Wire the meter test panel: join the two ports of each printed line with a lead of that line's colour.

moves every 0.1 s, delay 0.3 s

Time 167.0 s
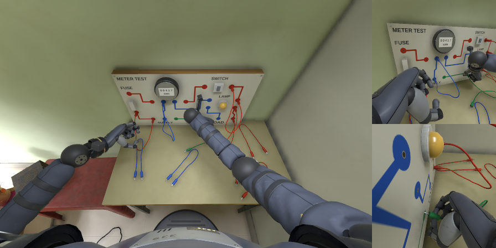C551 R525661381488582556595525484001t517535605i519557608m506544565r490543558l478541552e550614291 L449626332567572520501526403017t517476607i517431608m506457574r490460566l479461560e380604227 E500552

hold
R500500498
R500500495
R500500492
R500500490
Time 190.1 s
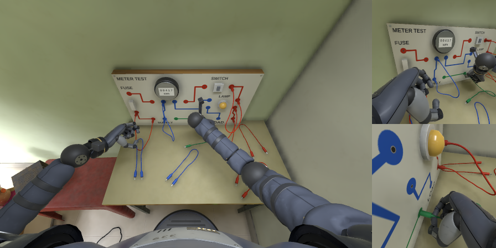C551 R525662378479581554597526499000t517538605i519552607m507544568r491540561l479540554e558617288 L449626332567572520501526403017t517476607i517431608m506457574r490460566l479461560e380604228 E500552

Ri503484490l500501499
Rm500501498r500501499l500501499
hold
Rr500501499l500501499
R500497507
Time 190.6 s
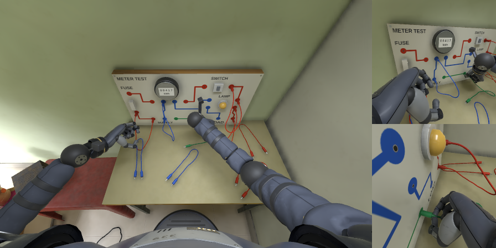C551 R525662379479581554597526499000t517539604i519552606m507544564r490540557l479541552e557617289 L449626332567572520501526403017t517476607i517431608m506457574r490460566l479461560e380604228 E500552

R500498503
R500500500r500502499
R500500500
R500499500499499500500
Re503498503
hold
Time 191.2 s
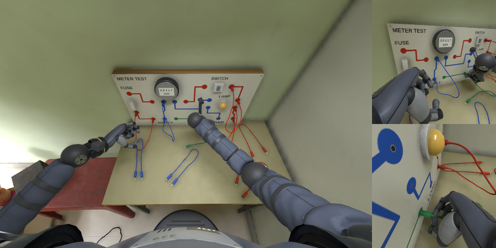C551 R525662378479581555597526499000t517539605i520552607m507545563r490542556l478542551e558617288 L449626332567572520501526403017t517476607i517431608m506457574r490460566l479461560e380604227 E500552

R500500501t502514492i503486491
Ri503485490
Rt502508495i502492494m500499502r500499502l500499501
Rt500497501i499506499m500500504r500499504l501498505
Rt500488502i498516501m500499509r500497507l500499506
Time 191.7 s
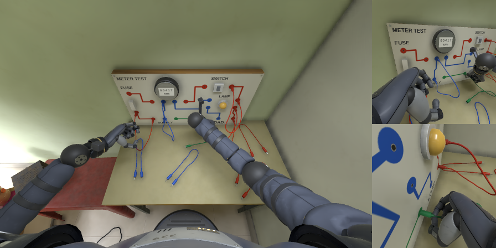C551 R525662378478581554597526500000t517539605i519552607m507545563r490543556l478542551e559617288 L449626332567572520501526403017t517476607i517431608m506457574r490460566l479461560e380604227 E500552

Rt500486502i498517501m500499506r500498508l501498507
Rm500500503
Ri500504500m499500504r500500502
Rr500500501l500500501
Ri500499500
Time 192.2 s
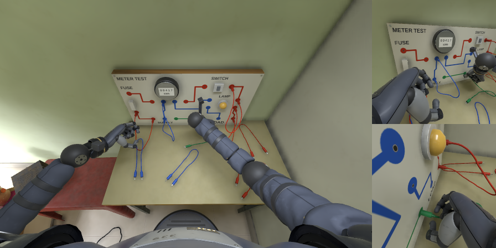C551 R525662378478581554597526500013t517527606i517568608m507543570r490540564l479539558e559617289 L449626332567572520501526403017t517476607i517431608m506457574r490460566l479461560e380604227 E500552

R501498499m500500502
R501496497
R502493494
R503489491
R504485485
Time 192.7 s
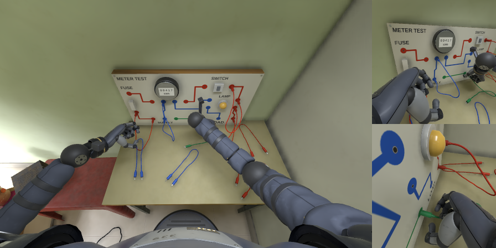C551 R525661378478581554597526500016t517525606i517569608m506543574r490540566l479539559e559617288 L449626332567572520501526403017t517476607i517431608m506457574r490460566l479461560e380604227 E500552

R504484480
R503485478500498500500
R501487479500494500500
R498492484500489500500e519502491
R495498490500485500500e520500493
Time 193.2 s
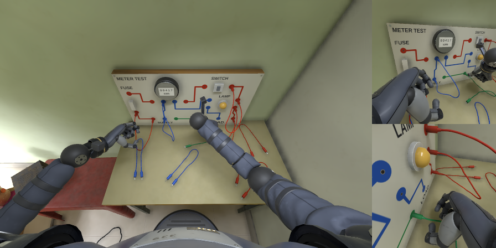C551 R527654370478581554597526500016t517525606i517569608m506543575r490540566l479539559e563619285 L449626332567572520501526403017t517476607i517431608m506457574r490460566l479461560e380604227 E500552

R494501494500483500500e519500494
R493502494500482499500e518499494
R492502494501481499500e518498494
R492503495501481500500e518497495
R493503495500482500500
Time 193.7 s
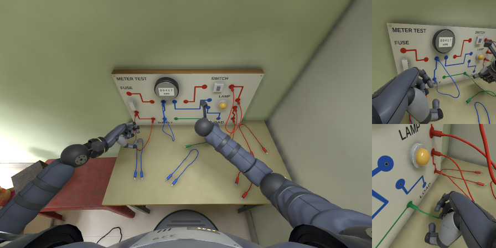C551 R525652363466581547594525524016t517525606i517569608m506543575r490540566l479539559e573621280 L449626332567572520501526403017t517476607i517431608m506457574r490460566l479461560e380604227 E500552

R493502495500482500500
R492502495500481500500
R492502495500481500500
R492502495501482500500
R493502495501482500500
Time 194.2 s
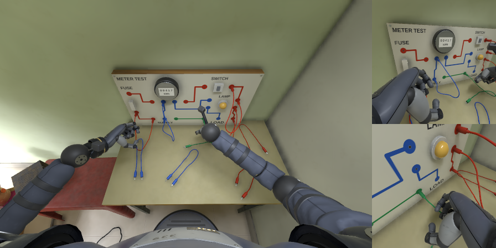C551 R520653360453582533580524555016t517525606i517569608m506543575r490540566l479539559e582619278 L449626332567572520501526403017t517476607i517431608m506457574r490460566l479461560e380604227 E500552

R493504495501482499500e515492501
R492505495502482499500e514492502
R492507495503482500500e513493500
R493508495504482500500
R493509495505482499500
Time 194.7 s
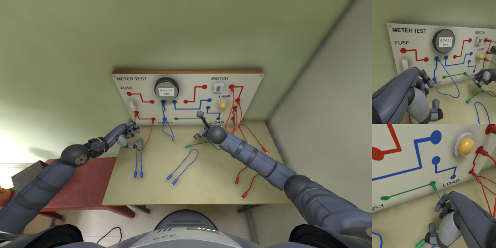C551 R515655356445582516557522579016t517525606i517569608m506543575r490540566l479539559e590616277 L449626332567572520501526403017t517476607i517431608m506457574r490460566l479461560e380604227 E500552

R493509495505482499500
R492507495505482500500
R492504495505483500500
R492500495504483499500
R492497495504482499500
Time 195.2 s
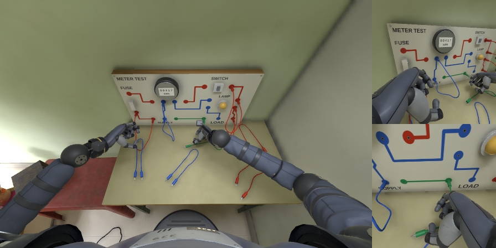C551 R511659353442582504526514595016t517525606i517569608m506543575r490540566l479539559e595613277 L449626332567572520501526403017t517476607i517431608m506457574r490460566l479461560e380604227 E500552

R493500495505482500500e508485512
R493506495505482500500
R492514495504483499500
R492519495504485499500
R494516497503488500500
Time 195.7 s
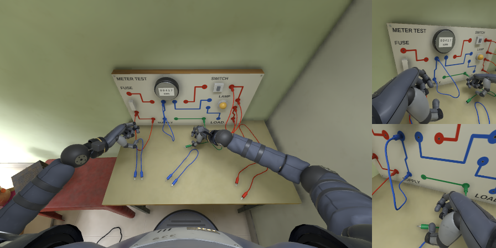C551 R506660350444583492493505600016t517525606i517569608m506543575r490540566l479539559e599607281 L449626332567572520501526403017t517476607i517431608m506457574r490460566l479461560e380604227 E500552

R497510498502493500500
R499504499501497500500
R499501499
hold
hold
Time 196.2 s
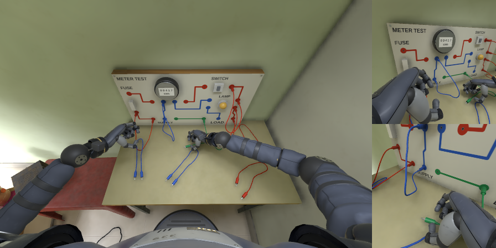C551 R504668348448584485472500596016t517525606i517569608m506543575r490540566l479539559e598603287 L449626332567572520501526403017t517476607i517431608m506457574r490460566l479461560e380604227 E500552

R500504500t500504500i500496500
R500508500t500505500i500495500
R500513500500501500500
R500515500i500495500
R500513500t500502500i500495500
R500509500i500495500
